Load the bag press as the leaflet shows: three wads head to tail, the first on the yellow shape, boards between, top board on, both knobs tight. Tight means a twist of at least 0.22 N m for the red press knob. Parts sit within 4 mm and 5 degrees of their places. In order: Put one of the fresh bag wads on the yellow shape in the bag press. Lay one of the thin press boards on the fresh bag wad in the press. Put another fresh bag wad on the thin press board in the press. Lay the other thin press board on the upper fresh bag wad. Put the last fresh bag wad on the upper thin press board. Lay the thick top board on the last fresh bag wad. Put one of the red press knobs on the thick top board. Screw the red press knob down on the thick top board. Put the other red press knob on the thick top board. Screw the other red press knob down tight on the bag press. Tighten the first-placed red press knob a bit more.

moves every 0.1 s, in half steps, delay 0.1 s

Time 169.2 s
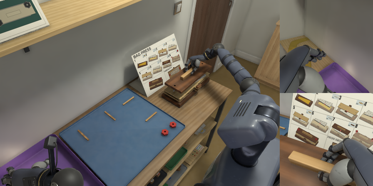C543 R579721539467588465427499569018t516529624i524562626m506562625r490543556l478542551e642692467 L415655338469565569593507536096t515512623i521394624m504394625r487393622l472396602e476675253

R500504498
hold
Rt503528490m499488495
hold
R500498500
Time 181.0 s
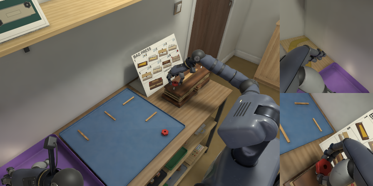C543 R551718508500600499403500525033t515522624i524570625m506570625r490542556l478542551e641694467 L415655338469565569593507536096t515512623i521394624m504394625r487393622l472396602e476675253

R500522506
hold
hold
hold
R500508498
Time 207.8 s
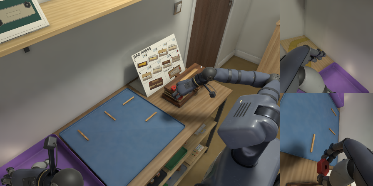C543 R556718480485589543407501464034t515522624i524570626m506571626r490543555l478542550e662677457 L415655338469565569593507536096t515512623i521394624m504394625r487393622l472396602e476675253

R551488589500528500500
R551490587500528500500
R551492589500530500500
R549494589502530500500
R549498589502530498500t502512498i499493498m500494498
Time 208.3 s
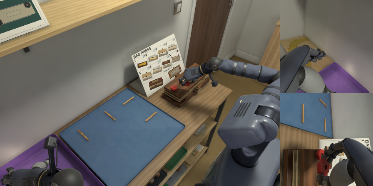C543 R570715506496589545400501491034t515522624i524570626m506571626r490543555l478542550e666669453 L415655338469565569593507536096t515512623i521394624m504394625r487393622l472396602e476675253

R549500589500528498500t502514498i499492498m500493498
R551502589500528500500t502515497
R551504589502530500500
R551504589502530500500
R549504589500528500500
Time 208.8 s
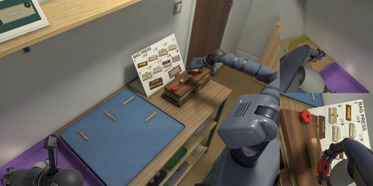C543 R584715528508589544401501516033t515522625i524570625m506570625r490543555l478542550e664673455 L415655338469565569593507536096t515512623i521394624m504394625r487393622l472396602e476675253

R549504591500528498500
R551504591502530498500
R549506589502530500500e450544529
R547510585502528500500e444534529
R540516576502524498500
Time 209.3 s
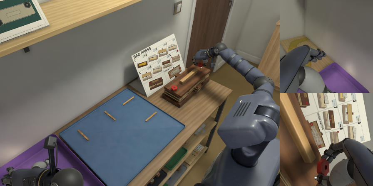C543 R600717556521590539411501546033t515522625i524570625m506570625r490543555l478542550e653687462 L415655338469565569593507536096t515512623i521394624m504394625r487393622l472396602e476675253

R525524549502516498500
R511528521502508498500
R504516506t501513497i499493498m500494498
R500504500t500511498i499494499m500496499
hold
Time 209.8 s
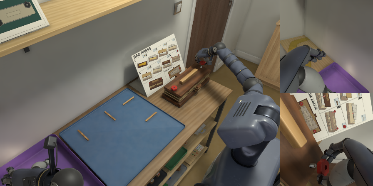C543 R607723567527589536418502557033t515522625i524570625m506570625r490543555l478542550e645691466 L415655338469565569593507536096t515512623i521394624m504394625r487393622l472396602e476675253

hold
Rt501511498m500495498
hold
R500504500
R498510500
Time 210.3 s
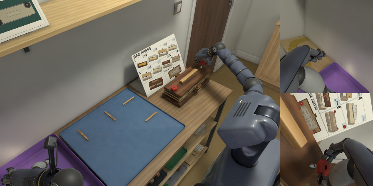C543 R607723567527589536418502557034t515522625i524570626m506570625r490543555l478542550e645691466 L415655338469565569593507536096t515512623i521394624m504394625r487393622l472396602e476675253

R498514500
R498514500
R500512500
R500510500
R500510500
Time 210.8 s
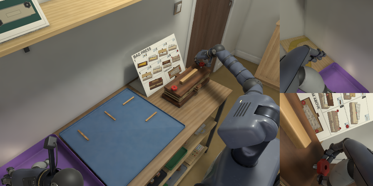C543 R606726567527589536418502557034t515522625i524570626m506570625r490543555l478542550e645692466 L415655338469565569593507536096t515512623i521394624m504394625r487393622l472396602e476675253

R500510500
R500508500
hold
Rt501513497
Rt501511498m500496499
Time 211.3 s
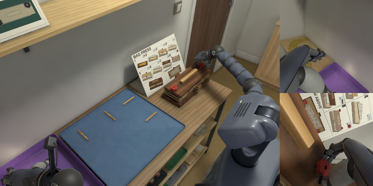C543 R606728567527589537418501557034t515521625i524570625m506570625r490543555l478542550e645693466 L415655338469565569593507536096t515512623i521394624m504394625r487393622l472396602e476675253

hold
Rt500506499i500497499m500498499
Rt499500500i500499500m500499500
Rt500498500i500502500m500501500
Rt500497500i500503500m500503500
Rt500497500i500504500m500504500
Rt500496500i500506500m500505500r500499502l500499501
Rt500498500m500504500r500496504l501498505
Rr500499505l500499504
Rr500499503l501498504
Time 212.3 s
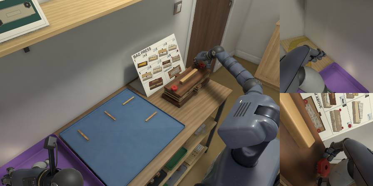C543 R606728567527589536418502557046t515516625i524577625m506576625r490541558l478540553e645693466 L415655338469565569593507536096t515512623i521394624m504394625r487393622l472396602e476675253

Rr500500506l501499504
R500500500498506502500l501499504
R500498502496516504500
R500498502496524504500r500500502l500500502
R500498502496528504500
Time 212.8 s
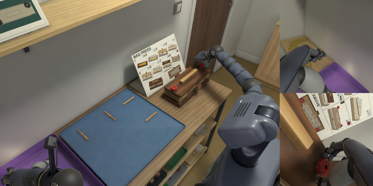C543 R606728567528590532423501563046t515516625i524578625m506577625r490540565l479539559e644693466 L415655338469565569593507536096t515512623i521394624m504394625r487393622l472396602e476675253

R498498502496530504500
R498500502496530504500
R500500502496530504500
R500500502496532506500
R500498502496528506500
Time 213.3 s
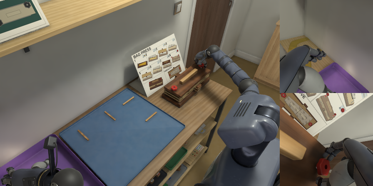C543 R606728568531593522441501581046t515516625i524578625m506577625r490540566l479539560e640694468 L415655338469565569593507536096t515512623i521394624m504394625r487393622l472396602e476675253

R500498502498522504500
R500500502500514502500
R500502500500506500500
hold
hold
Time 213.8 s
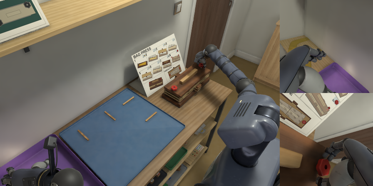C543 R606728568531594514457500590046t515516625i524578625m506577625r490540566l479539560e637694469 L415655338469565569593507536096t515512623i521394624m504394625r487393622l472396602e476675253

R487498479t500503500i500498500m500499500
R478498461t501508499i500496500m500497500r500500499l500500499
R495498476t500503500i500499500m500499500r499500500l501500500
R516500501t500506499i500497500m500493499r500500499l500500499
R529500512t500497500i500501500m500493499r500500501l500500501
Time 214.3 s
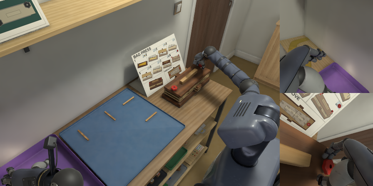C543 R604728563531594515456500590042t515521624i524575625m507582626r490540565l479539559e641694467 L415655338469565569593507536096t515512623i521394624m504394625r487393622l472396602e476675253

R537500514t500497500i500500499m499492499
R541500510i500499500m499491499
R541500508m499491498 L504498500
R518502529i498492500m499492498
R487502549i498489499m500499499
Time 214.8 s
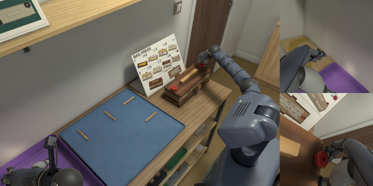C543 R612728567531594515457500590043t515519624i525581626m506572625r490540566l479539560e642693467 L415655338469565569593507536096t515512623i521394624m504394625r487393622l472396602e476675253

R466502532m500503501
R468500502i501500500 L496502500
R471498486i501502500m500503501
R463498484t505505500 L502498494
R457498490t506507500 L498500496
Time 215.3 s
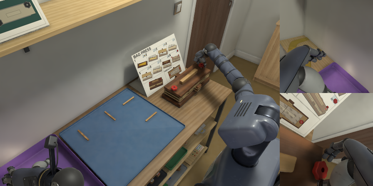C543 R606728571531594514457501590047t511513624i524574625m506575625r490540566l479539560e632694470 L415655338469565569593507535096t515512623i521394624m504394625r487393622l472396602e475675253

R462500494t506510500
R489500475t505512499
R519502453t502511499e575494480
R536498468t499501500e561488482 L506496502
R532498496t498497500e522490495
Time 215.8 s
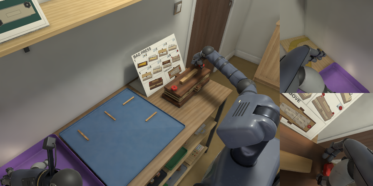C543 R601728564532594515457500590038t517522624i524575625m506575625r490540566l479539560e639695468 L414655338469565569593507536096t515512623i521394624m504394625r487393622l472396602e476675253

R531500514m499495499
R539500516t499497500m499492498 L498502504
R545500509m499491498
R541500508i499497500
R514500527i498492500m500493499
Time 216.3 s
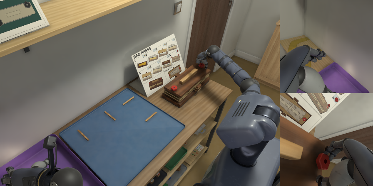C543 R610728566531594515456500590046t515518624i525583625m506575625r490540566l479539560e642693467 L415655338469565569593507536096t515512623i521394624m504394625r487393622l472396602e475675253

R485502547i498489500m500500501
R466502532m500503501 L496502498
R466502504i500499500
R471498488i500502500
R463498484t505505500 L502498496
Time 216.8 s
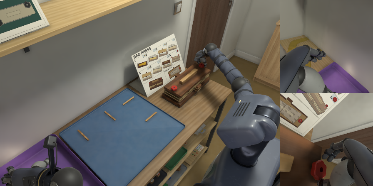C543 R608729572532594514457501590044t511515624i523573625m506574625r490540566l479539560e632694470 L415655338469565569593507535096t515512623i521394624m504394625r487393622l472396602e475676253

R457500490t506507500 L498502496
R460500494t507509500
R489500475t505513500 L496502502
R521500453t502511499
R536498468t499501500 L506496502
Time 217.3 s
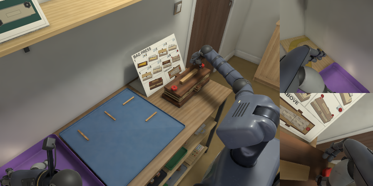C543 R600729566532594515457500590039t517521624i523575625m506575625r490540566l479539560e634695470 L414655338469565569593507536096t515512623i521394624m504394625r487393622l472396602e476676253

R532496496t498497500
R531500512
R539500516m499492499 L498502504
R545500509m499491499
R541500508t499499500m500491498
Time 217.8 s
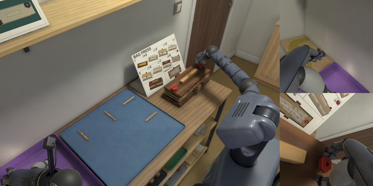C543 R608728566531594515456500590046t516519624i524581626m506579626r490540566l479539560e641694467 L414655338469565569593507536096t515512623i521394624m504394625r487393622l472396602e476676253

R514500529i499491499m500493498
R483502549i499489499m500499500
R466502532m500503501 L496502498
R468502502i500500501
R471498486t502502500i500502500
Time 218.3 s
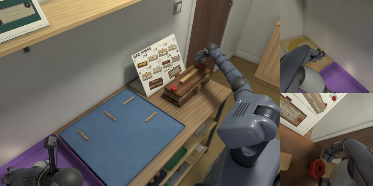C543 R608729572531594514457501590043t512516624i523573625m506573625r490540566l479539560e631694470 L414655338469565569593507536096t515512623i521394624m504394625r487393622l472396602e475676253

R463498484t505504500i500502500m500501500 L502496496
R457498492t506506500 L498500496
R462500494t507509500
R488500473t506513499
R519500453t503512499 L500500502
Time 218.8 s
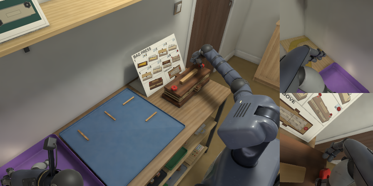C543 R599728568531594515457500590044t516516625i523575625m506575625r490540566l479539560e631695470 L415655337469565569593507536096t515512623i521394624m504394625r487393622l472396602e476676253

R536498468t499501500 L504498502
R532498496t497497500
R531500514
R537502516m499492499 L498500504
R543500510m499491498
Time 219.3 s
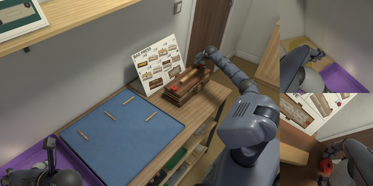C543 R606729565531594515456500590044t515519624i524577625m507581626r490540566l479539560e641695467 L414655338469565569593507536096t515512623i521394624m504394625r487393622l472396602e476676253

R538500504m499491498
R502502506i499491500
R467502512i499488500m500498500
R462500508i500489500m501503501 L498502496
Ri500492499
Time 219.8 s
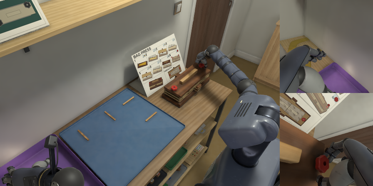C543 R607729568531594514457500590039t515519624i523575626m506572624r490540566l479539560e638695468 L415655338469565569593507536096t515512623i521394624m504394625r487393622l472396602e475676253

R500498500i500500499m500503501
R502500500i500503500 L504498498
R498500502i500504500
R498500500
hold
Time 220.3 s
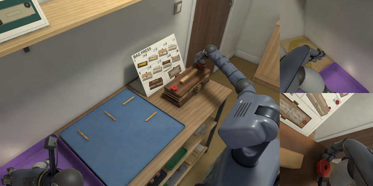C543 R606729568531594515457500590041t515519624i524574625m506575626r490540566l479539560e636695469 L415655338469565569593507536096t515512623i521394624m504394625r487393622l472396602e476676253

R500500500
hold
hold
hold
R489498479e522496493
R482498461t500500501e537492488
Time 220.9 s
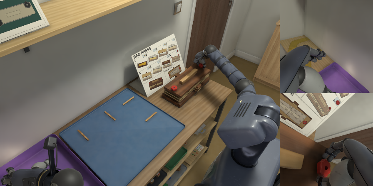C543 R606729568531594515457500590042t515519624i524575625m506575626r490540566l479539560e636695469 L415655338469565569593507536096t515512623i521394624m504394625r487393622l472396602e476676253

R497498476
R516500499
R529500512m500492498 L500500500
R537500514m500491498
R541500510m499490497
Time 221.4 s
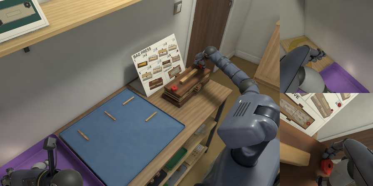C543 R605728564531594515456500590045t515518625i524576625m507581626r490540566l479539560e641694467 L414655337469565569593507536096t515512623i521394624m504394625r487393622l472396602e476675253

R539500508i499496500m499490498 L504496500
R516500527500502500500t500500499i499492500
R487502547i499489500m500497500
R468502532i500495500m500503501
R468502502i500501500m500504501
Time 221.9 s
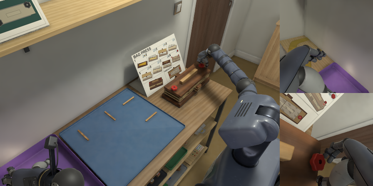C543 R610728571530594515457500590039t515519624i524574625m506570624r490540566l479539560e634694470 L415655338469565569593507536096t515512623i521394624m504394625r487393622l472396602e476675253

R469500486t502502500i500502500m500504501
R463498484t505505501i500502500 L502500494
R457498492t506507500 L498502496
R462500494t507510500
R490500473t506513499
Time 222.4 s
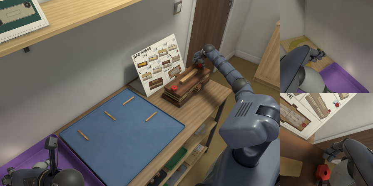C543 R602728570531594515457500590050t513510625i524575625m506575625r490540566l479539560e631695470 L415655337469565569593507536096t515512623i521394624m504394625r487393622l472396602e476675253

R521502453t503510499
R536498468t499501500 L506496502
R532498496t497497500
R531500514
R537500516t498497500m499492499
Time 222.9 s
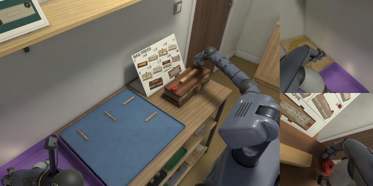C543 R604729563530594515456499590042t517521624i524575625m507582626r490540566l479539560e641695467 L415655337468565569593507536096t515512623i521394624m504394625r487393622l472396602e476675253

R543500510m499491498 L504498502
R540500506m500492498
R516502527i499492499m500493498
R485502549i498488499m500499500 L500500496
R464502532i499494499m500503501 L496502498
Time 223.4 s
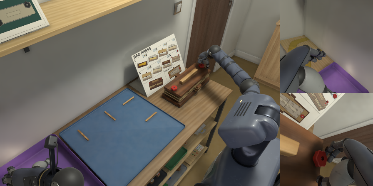C543 R612729567530594515457500590044t515518624i525582626m506573624r490540566l479539560e639694468 L415655338469565569593507536096t515512623i521394624m504394625r487393622l472396602e475675253

R466502502i500500501
R471498486i501502500
R465498484t506505500 L504498494
R457500492t507507500i500501500 L498500496
R460500494t507510500
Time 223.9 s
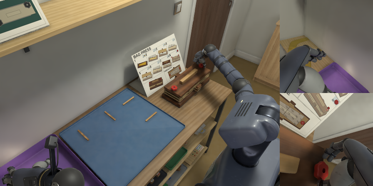C543 R605729570531594515457500590048t511512624i524574625m506575625r490540566l479539560e632695470 L416655338469565569593507536096t515512623i521394624m504394625r487393622l472396602e476675253

R489500475t505512500
R521500453t502509499
R538498466t498500500 L506496502
R534498496t497497500
R531500514
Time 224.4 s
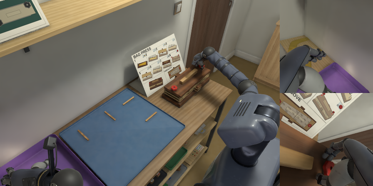C543 R602729563531594515457500590038t518522624i524575625m506576625r490540566l479539560e641696467 L415655338469565569593507536096t515512623i521394624m504394625r487393622l472396602e476675253

R537502516m499492499 L498502504
R543500510m499491499
R541500508m499492498
R516502527i499492499m499493498
R485502547i499489499m500499500
